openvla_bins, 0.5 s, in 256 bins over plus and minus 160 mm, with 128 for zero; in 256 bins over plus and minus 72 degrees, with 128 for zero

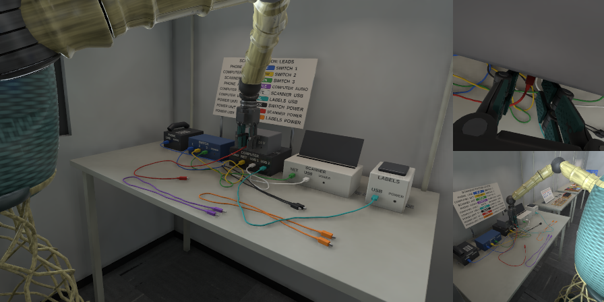R 79 -28 1159, -4 96 28, 79 20 -58, 36. Base. Camera 1188, 4 -96 -27

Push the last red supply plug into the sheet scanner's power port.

128 121 125 128 128 128 82 128 128 128
